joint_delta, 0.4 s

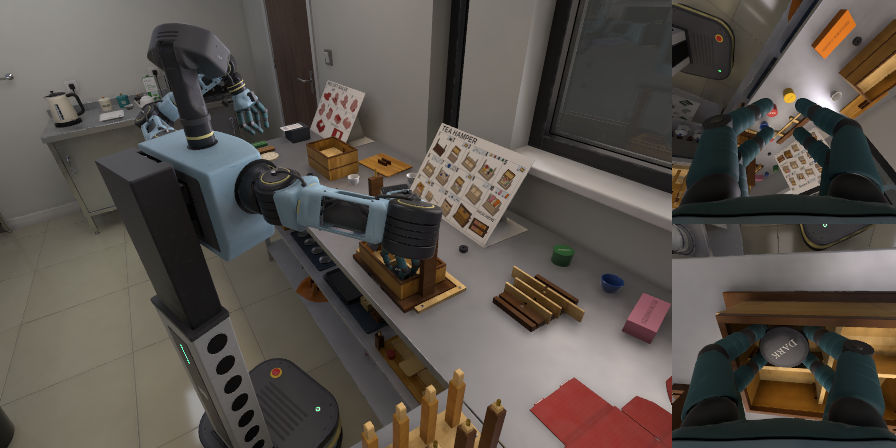R joints 96 82 -119 126 74 -77 -23, 346 -340 64, -3 -10 -99, 35 93 -11, 34, tips 19 -24 130, 19 26 131, -19 27 131, -19 -26 130. L joints 89 79 -58 118 -75 100 61, 412 297 344, 23 -18 -96, 93 32 16, 22, tips 19 19 131, 19 -19 131, -19 -19 131, -19 19 131. Torso joints 725. Base. Camera -326 -795 753, 59 60 -54, 67 -73 -9

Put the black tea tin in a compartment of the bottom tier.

R501501501501501497500513t500492500i500508500m500508500r500492500 L500500500500500500500501i500500500m500500500r500501500 B500500500
